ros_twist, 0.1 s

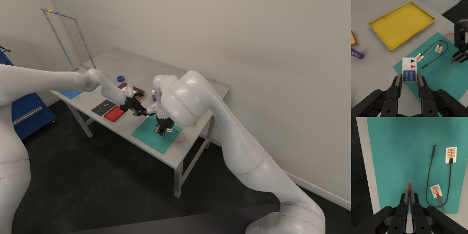R 551 -5 46, -2 10 -99, 75 -65 -8, 3. L 682 94 90, 11 -60 -79, -98 -17 0, 29. Camera 23 -10 742, 67 -8 -74, -12 -99 0

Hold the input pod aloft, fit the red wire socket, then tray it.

right_twist: {linear: {x: 0.081, y: -0.006, z: 0.060}, angular: {x: 0.89, y: 0.44, z: -0.98}}
right_gripper: {position: 0.000}
left_twist: {linear: {x: -0.033, y: -0.081, z: -0.003}, angular: {x: 0.00, y: 0.00, z: 0.00}}
left_gripper: {position: 0.000}
